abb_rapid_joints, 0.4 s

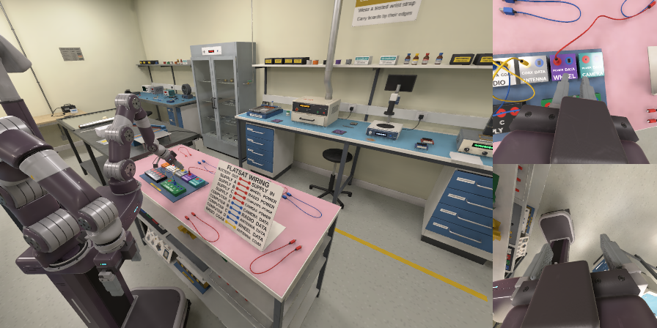R joints 19 -7 20 123 0 44 -19, 309 -273 224, 0 0 -100, 0 -100 0, 94. L joints 79 23 6 138 -64 -28 21, 218 518 143, 49 31 -82, 55 -84 1, 25. Torso joints 752. Base. Camera 676 -645 773, -2 88 -47, 100 1 -3
T_ROB_R: MoveAbsJ [18.9,-7.0,20.4,123.0,0.0,43.7,-18.9], vmax, fine, tool0;
T_ROB_R: g_MoveTo 94.0;
T_ROB_L: MoveAbsJ [79.3,23.4,6.1,137.8,-64.3,-27.9,21.5], vmax, fine, tool0;
T_ROB_L: g_MoveTo 24.5;
Set_torso [752.3];
Set_base [0.0,0.0,0.0];

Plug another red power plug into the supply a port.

T_ROB_R: MoveAbsJ [18.9,-7.4,19.7,122.8,0.0,44.9,-18.9], vmax, fine, tool0;
T_ROB_L: MoveAbsJ [79.2,22.3,5.9,137.8,-66.3,-27.3,23.9], vmax, fine, tool0;
Set_torso [740.0];
Set_base [0.1,-0.1,0.0];
